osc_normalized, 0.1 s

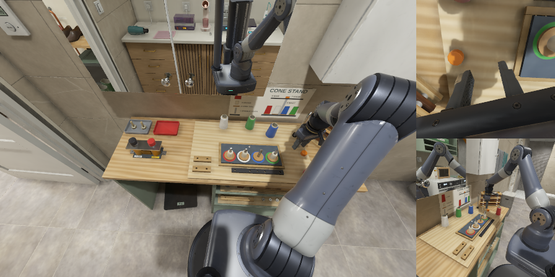R 530 -165 91, 0 1 -100, -50 87 1, 40. Base. Camera 13 170 718, 58 14 -80, 23 -97 0

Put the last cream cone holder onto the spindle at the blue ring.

[0.076, -0.044, -0.021, 0.000, 0.000, 0.000, 0.27, 0.000, 0.000, 0.000]
